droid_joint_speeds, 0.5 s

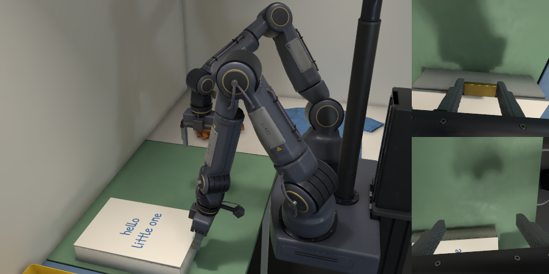R joints -13 34 23 99 -33 65 -39, 422 -38 231, 0 0 -100, -100 -1 0, 110. L joints -26 36 -36 136 -54 -1 51, 356 218 73, 22 0 -97, 0 100 0, 50. Torso joints 558. Base. Camera 13 1131 984, 28 -82 -50, -95 -30 -3

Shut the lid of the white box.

[0.00, 0.00, 0.00, 0.00, 0.00, 0.00, 0.00, 0.00, 0.01, 0.04, 0.00, -0.01, 0.01, -0.02, 0.00, 0.58, 0.000, 0.000, 0.000, 0.000]
